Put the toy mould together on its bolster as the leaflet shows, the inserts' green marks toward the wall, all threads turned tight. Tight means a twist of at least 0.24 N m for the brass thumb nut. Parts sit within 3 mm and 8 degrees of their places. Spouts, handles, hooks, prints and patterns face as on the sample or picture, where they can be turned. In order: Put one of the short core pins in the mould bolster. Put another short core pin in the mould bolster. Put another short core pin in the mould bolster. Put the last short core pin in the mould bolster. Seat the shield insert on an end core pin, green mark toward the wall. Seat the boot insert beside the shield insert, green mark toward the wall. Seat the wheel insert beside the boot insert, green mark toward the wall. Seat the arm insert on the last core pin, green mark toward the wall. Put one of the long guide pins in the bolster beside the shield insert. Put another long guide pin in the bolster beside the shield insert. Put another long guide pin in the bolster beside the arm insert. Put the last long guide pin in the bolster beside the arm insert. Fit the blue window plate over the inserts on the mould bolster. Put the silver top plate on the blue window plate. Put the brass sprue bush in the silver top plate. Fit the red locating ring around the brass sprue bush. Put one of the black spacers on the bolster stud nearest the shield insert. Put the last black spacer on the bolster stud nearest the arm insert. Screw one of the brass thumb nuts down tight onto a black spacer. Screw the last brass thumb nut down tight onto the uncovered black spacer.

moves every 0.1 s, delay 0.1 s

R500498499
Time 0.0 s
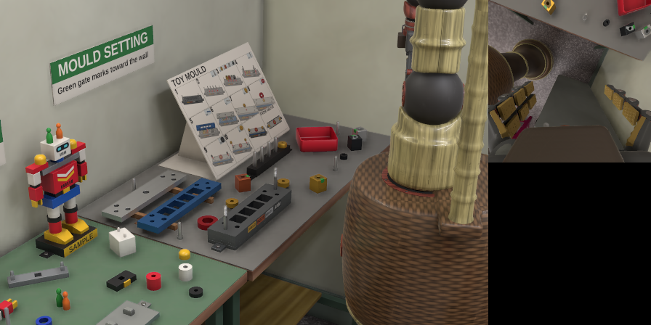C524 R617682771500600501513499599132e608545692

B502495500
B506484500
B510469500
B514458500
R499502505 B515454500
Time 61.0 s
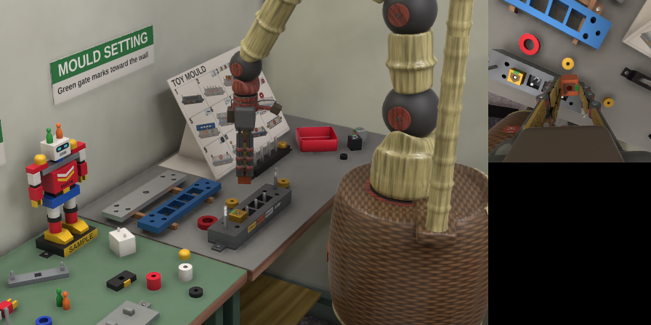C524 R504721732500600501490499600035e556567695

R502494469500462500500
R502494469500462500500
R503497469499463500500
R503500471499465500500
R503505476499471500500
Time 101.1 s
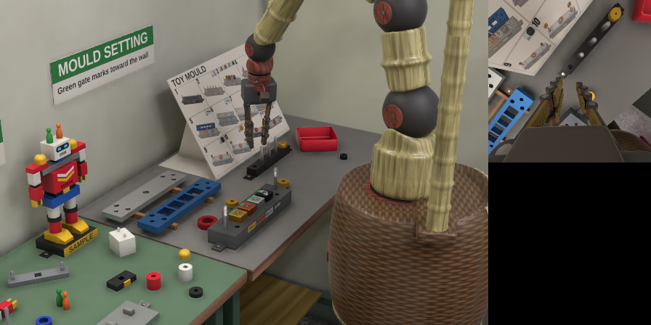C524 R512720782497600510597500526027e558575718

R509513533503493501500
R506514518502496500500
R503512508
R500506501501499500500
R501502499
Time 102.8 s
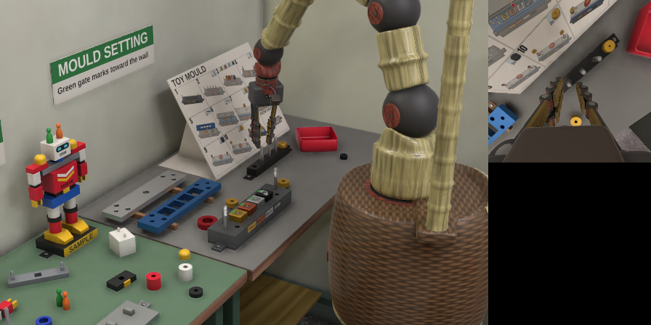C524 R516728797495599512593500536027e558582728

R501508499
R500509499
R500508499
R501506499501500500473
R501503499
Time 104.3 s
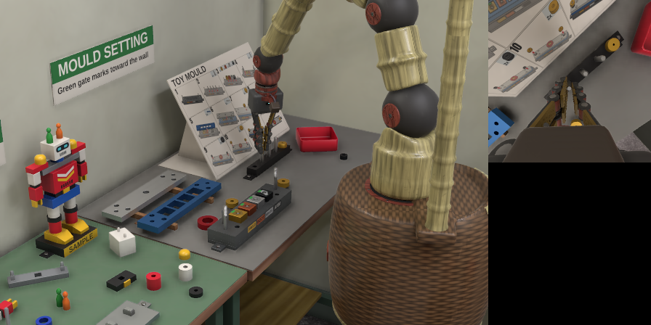C524 R516732797495599513593500536009e557585730

R500472489500496500500
R497475475500489500500
R495479460500482500500
R494486448499476500500
R493489444499474500500
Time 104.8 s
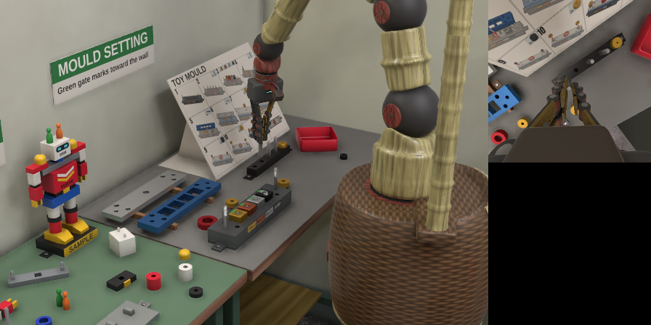C524 R514720786493599512586499552009e560576720

R493493443499473500500
R492494443499473500500
R493495442499473500500
R493495442499473500500
R493494442499473500500
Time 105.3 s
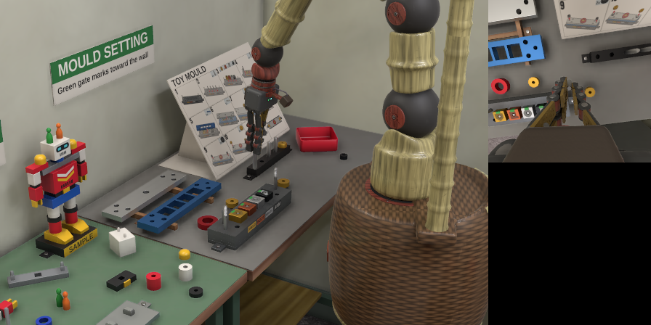C524 R510717757489599508553499585009e563568705

R492494442499473500500
R492494442499472500500
R492494442499472500500
R492494442499472500500
R492494442499473500500
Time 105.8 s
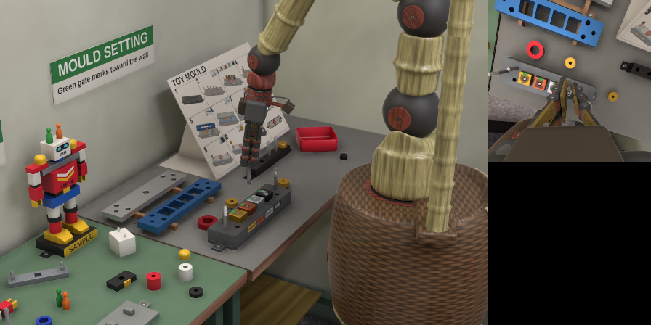C524 R506715729488599503509498600009e566563692

R492496441499473500500
R492497442499473501500
R493503445498474501500
R493508450498476500500
R495515460498481500500
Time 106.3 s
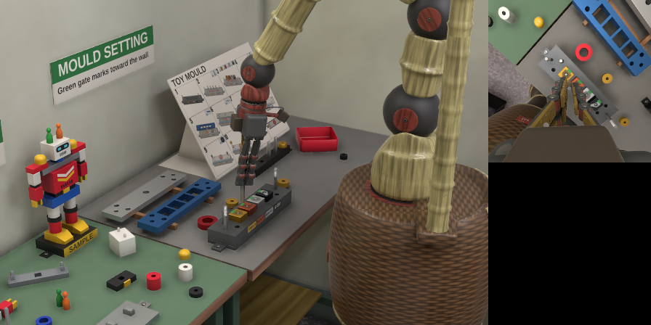C524 R502715700488599497464498593009e567561680

R496518472499486500500
R499517486499492501500
R500513495
R501506499
hold
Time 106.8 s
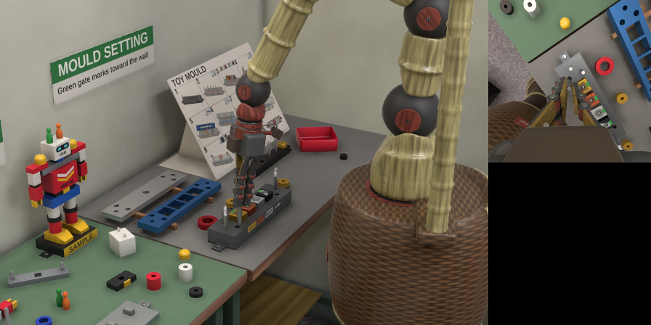C524 R501724690489599494449499586009e561565679

R501498501500500500500
hold
R500499501
R499499500
R498500499
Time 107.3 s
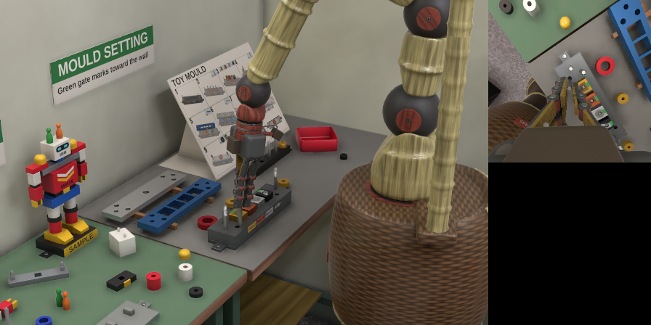C524 R501724690489599494449499586009e560565679

R498500498
R498501498501499500500
R498501498
hold
R501502500
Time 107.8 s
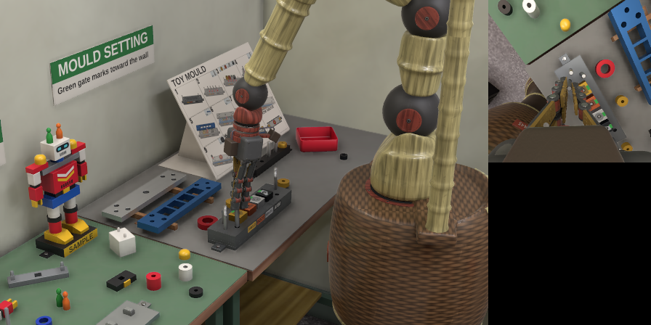C524 R499725689489599495448498585009e558566678

R502504501
R502508501
R501511500
R501514500
R501515500
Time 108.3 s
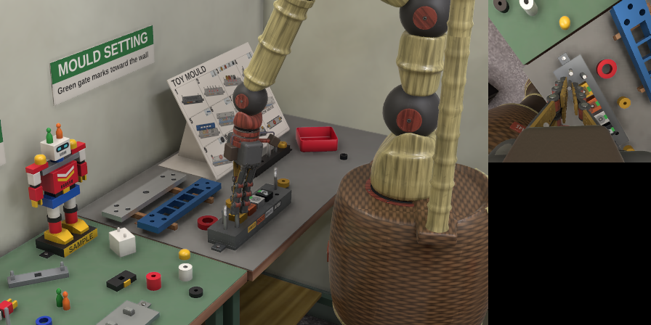C524 R499728689489599495448498585009e556568679

R501514500
R502511500
R502504500
R502500499
R501498499
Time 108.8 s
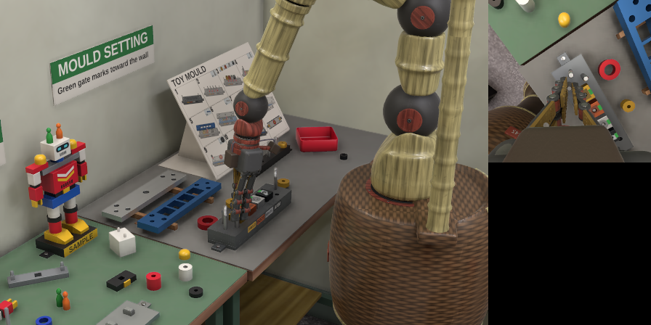C524 R499732689488599495448498585009e553571680

hold
hold
R502498500499500501500
hold
hold
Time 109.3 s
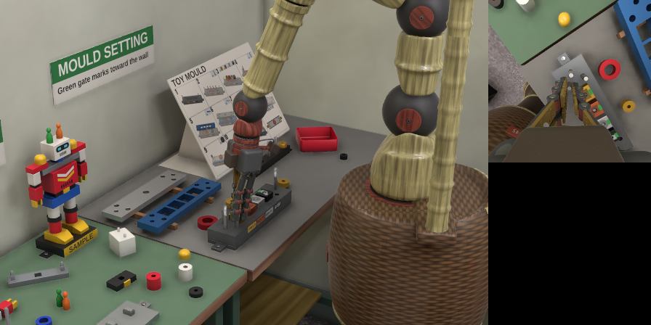C524 R499732689488599495448498585009e553570680

R501500500
R501502500500500500512
R501501500
R501498499
R501490500
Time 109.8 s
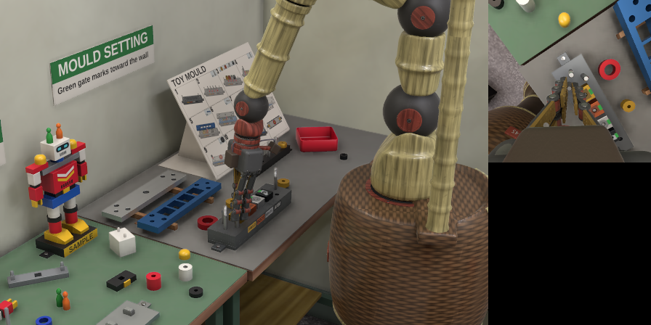C524 R499732689488599495448498585009e553571680

R501482501
R502476506500501500500
R505479513500501499510
R506484528500502499500
R508490542500504499500
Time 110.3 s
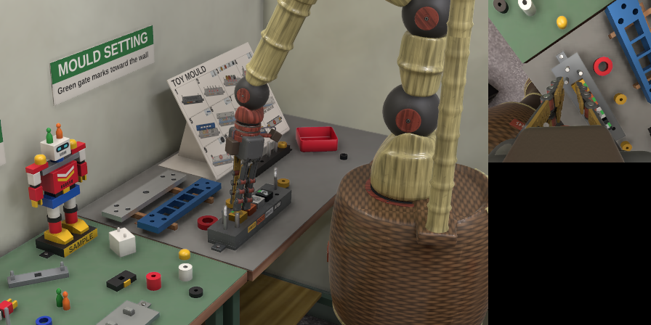C524 R500724693489599495449498586027e559566679

R509493552500505498500
R511495556501505498500
R512496557501505498500
R512496557502505498500
R512495556502505498500
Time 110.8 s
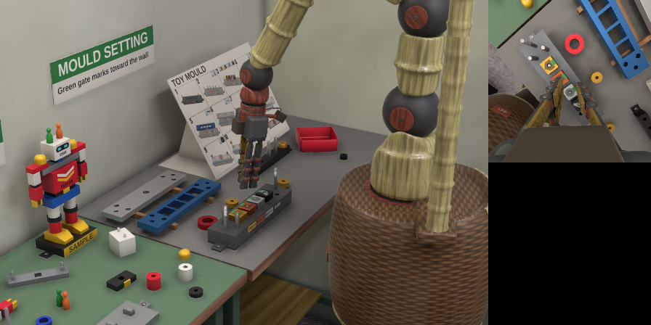C524 R505721722491600496457500590027e561566691

R512495556502505498500
R512496556502505498500
R512496556502505498500
R511495556502505498500
R512495555501505498500
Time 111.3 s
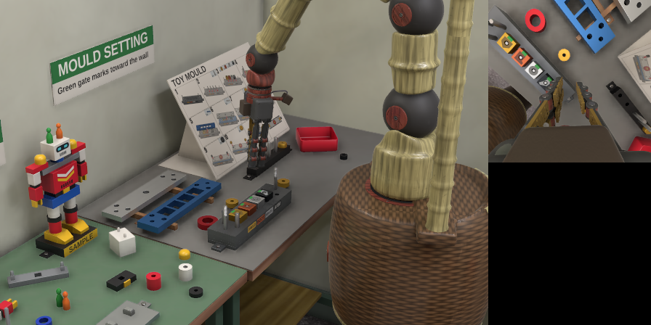C524 R510720750494600498465500594027e562569704

R511495555502505498500
R511495556502505498500
R511495555502505498500
R511496555501505498500
R511497555501505498500
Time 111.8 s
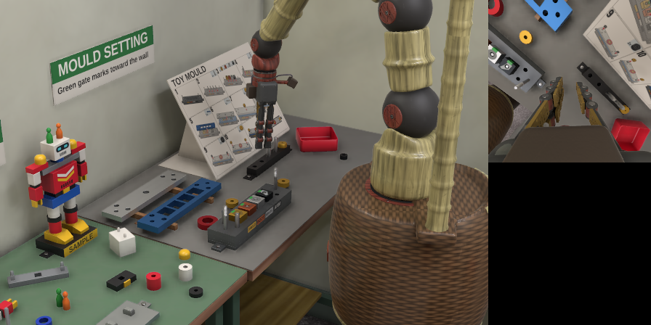C524 R515718775496600499472500596027e562573715

R511499555502505498500
R511504552502505498500
R510509546501504498500
R508515536501503499500
R506518525502502500500
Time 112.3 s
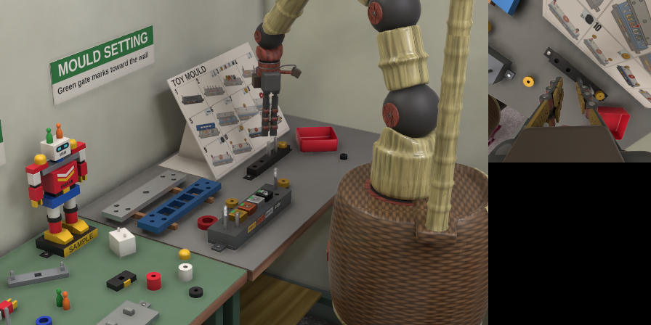C524 R520721803500600499480501598027e560584733

R503517512
R502512504501501500500
R501505500
hold
hold
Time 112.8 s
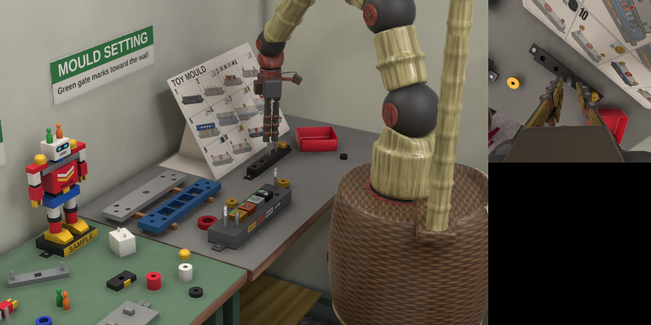C524 R521727807500600500481500598027e560589737

hold
R501502498
R500506498
R500510498
R500510499501500500500
R501509499
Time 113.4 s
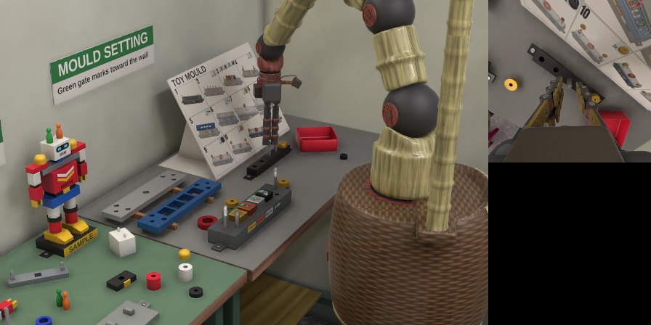C524 R520730807500600500481500598027e559590738

R501507499501500500473
R502504499500500500500
R501502499
R501499499
hold
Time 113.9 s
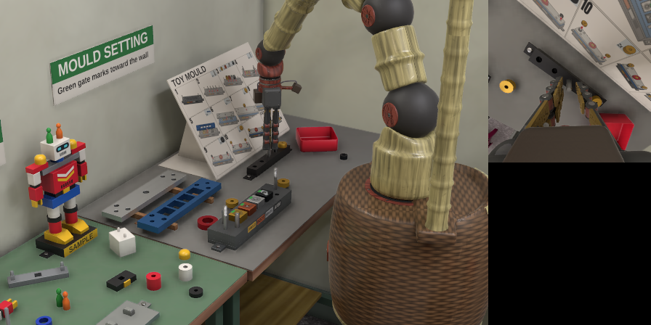C524 R521734807500600501481499598024e558592739

hold
hold
hold
hold
hold
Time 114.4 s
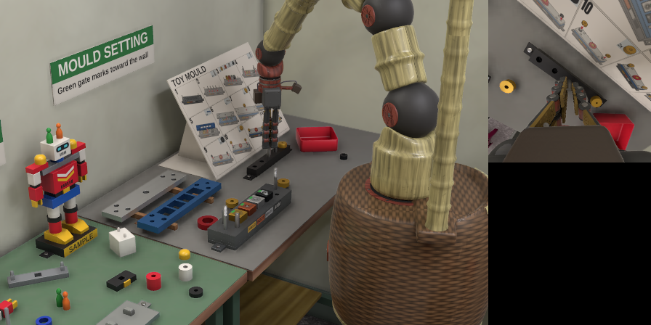C524 R521734807500600501481499598009e558592739

R501491499
R501482498
R500474496
R500473491
R500474479500501500500
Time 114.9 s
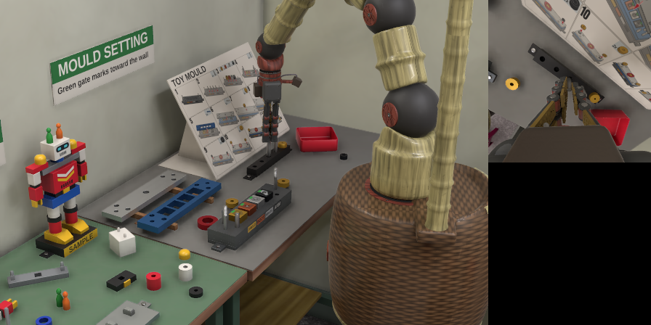C524 R521727806500600501481499598009e559589737

R499477466500503500500
R498482453500504500500
R497486447499504500500
R497489444499504500500
R497490445499504500500
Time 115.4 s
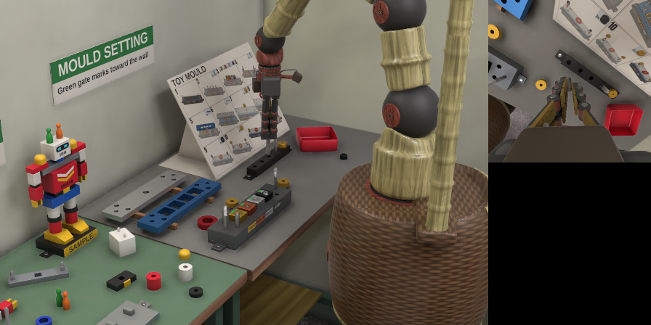C524 R519719786500600502487498599009e562578724

R498492445499504500500
R498492446499504500500
R498494445499504500500
R497496445499504500500
R497501447499504500500
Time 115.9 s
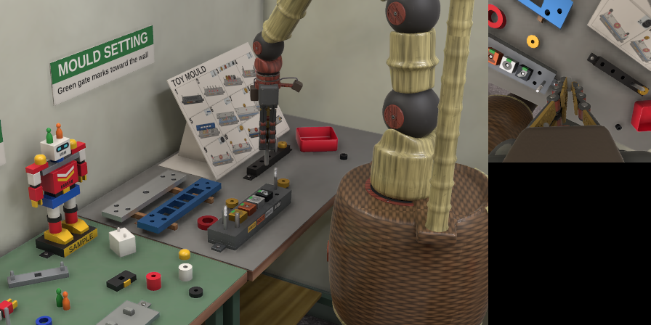C524 R518716759500600502494498600009e564569707

R498506452499503500500
R499512463499502500500
R499516475499502500500
R500516487
R500512494
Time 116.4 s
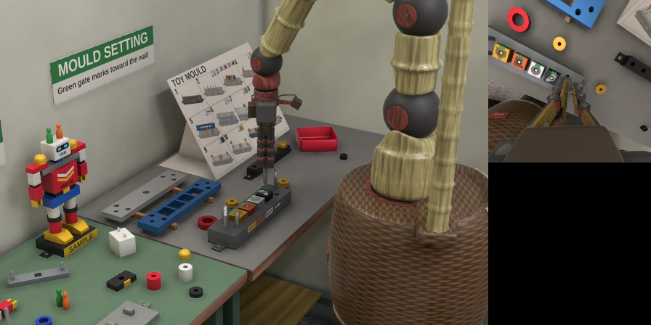C524 R517721740500600501498499600009e563567698

R500505498
hold
hold
hold
hold
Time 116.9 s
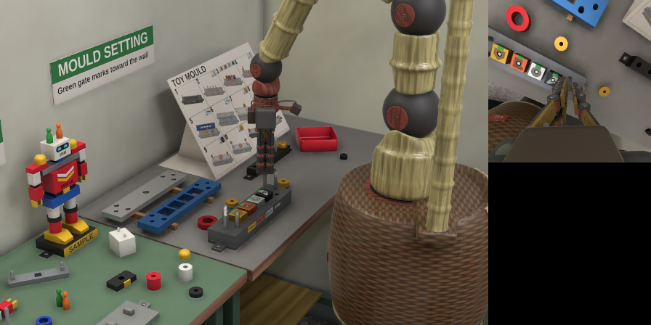C524 R517724740500600501498499600009e562569699

R501501499
R501504499501500501500
R501506499
R501506499
R501509499
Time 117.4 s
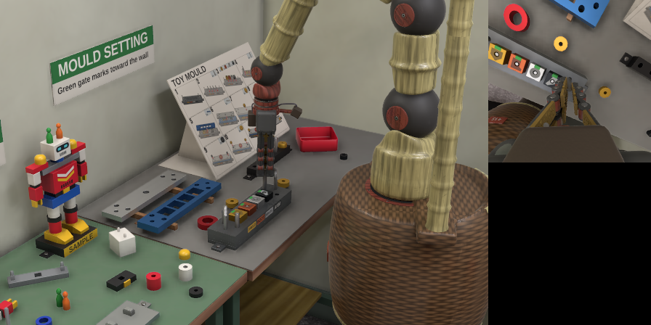C524 R517726740499600501498499600009e561569700

R501512499
R501515499
R501515499
R501513499
R502509499
